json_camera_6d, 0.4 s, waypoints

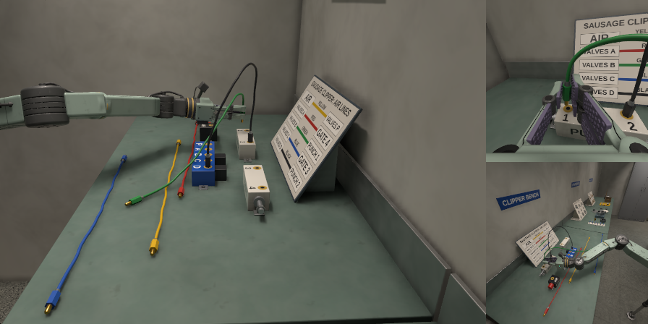R -13 -166 1282, 95 2 30, 26 43 -86, 14. Base. Camera 452, 2 -93 -38
{"arm": {"position": [-0.013, -0.166, 1.282], "rotation": [0.147, -0.902, -0.406, 0.262, 0.431, -0.863], "gripper": 0.014}, "base": [0.000, 0.000, 0.000]}

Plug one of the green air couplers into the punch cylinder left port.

{"arm": {"position": [0.001, -0.153, 1.293], "rotation": [0.092, -0.936, -0.341, 0.326, 0.352, -0.877], "gripper": 0.000}, "base": [0.000, 0.000, 0.000]}
